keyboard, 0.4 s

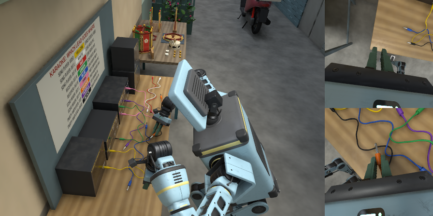R 1 1096 1189, -39 79 -48, -78 0 63, 12. L -30 876 639, -23 97 2, 9 0 100, 12. Base. Camera 1934, 2 60 80, 100 -4 0

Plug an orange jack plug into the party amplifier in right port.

R> a42 r47 w62 e12 x12
